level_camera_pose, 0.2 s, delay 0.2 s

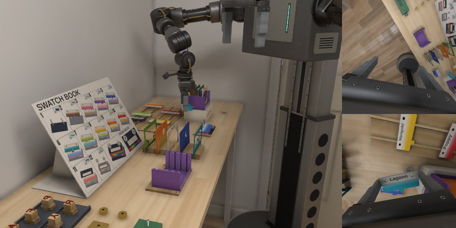R 60 387 1360, 0 100 0, -5 0 100, 100. L 166 54 746, 0 100 0, -44 0 90, 110. Base. Camera 494, 0 30 95, 100 0 0
R515597590500600500495500600100 L541514437500600500456500590110 B500500500

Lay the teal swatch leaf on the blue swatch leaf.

R531602580500600500523500597097 L541514436500600500456500590110
